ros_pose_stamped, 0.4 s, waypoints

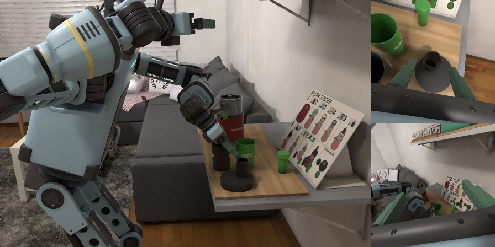R 330 -274 1316, 54 84 -7, 84 -54 8, 110. L 478 -32 881, 65 2 -76, 2 -100 -1, 66. Base. Camera 286 -1223 1356, 2 95 -30, 100 -4 -4
right_pose: {position: {x: 0.3301, y: -0.2742, z: 1.3158}, orientation: {x: -0.628, y: -0.374, z: -0.612, w: 0.301}}
right_gripper: {position: 0.1100}
left_pose: {position: {x: 0.4776, y: -0.0320, z: 0.8815}, orientation: {x: -0.938, y: -0.009, z: -0.346, w: 0.007}}
left_gripper: {position: 0.0658}
base: {forward: 0.0000, left: 0.0000, turn_left: 0.000}

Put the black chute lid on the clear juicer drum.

right_pose: {position: {x: 0.3297, y: -0.2741, z: 1.3164}, orientation: {x: -0.628, y: -0.374, z: -0.612, w: 0.301}}
left_pose: {position: {x: 0.4765, y: -0.0404, z: 0.8787}, orientation: {x: -0.939, y: -0.004, z: -0.344, w: 0.006}}
